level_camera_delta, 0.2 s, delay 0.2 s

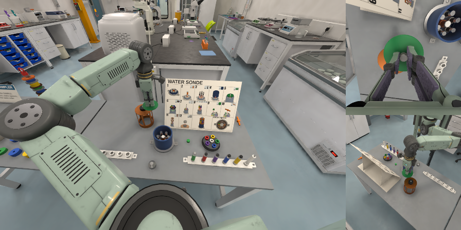R -122 386 482, -1 100 1, 10 1 -100, 14. Base. Camera 582, 0 71 71, 100 0 0

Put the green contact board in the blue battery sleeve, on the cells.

R550534409499500499487 B500500500
